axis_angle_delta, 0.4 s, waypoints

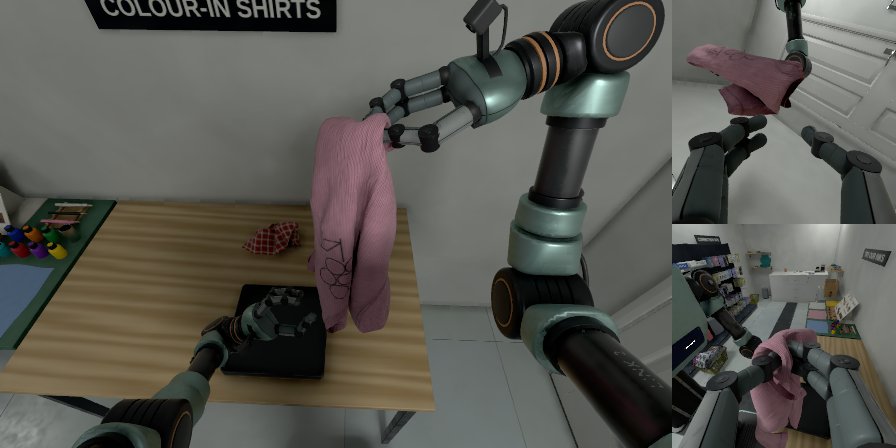R 441 -50 1505, -19 92 -34, 98 20 0, 0, tips 0 -8 143, 12 9 145, -12 9 145. L 429 68 1103, 3 -84 55, -38 -51 -77, 38, tips 0 28 146, 12 -27 147, -12 -27 147. Base. Head 0 49. Camera 133 0 1703, 66 0 -75, 0 -100 0

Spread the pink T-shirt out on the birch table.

right position: 0.0 0.0 0.0; rotation: 0.59 0.67 0.45 0.1; thumb: 0.0 2.1 -1.2; index: 0.0 -1.6 -0.7; middle: 0.0 -1.7 -0.8
left position: 0.9 -0.3 0.7; rotation: -0.02 0.82 -0.57 16.0; gripper: 3.8; thumb: 0.0 0.1 0.0; index: 0.0 -0.1 0.0; middle: 0.0 -0.1 0.0
base: 0.0 0.0 0.0
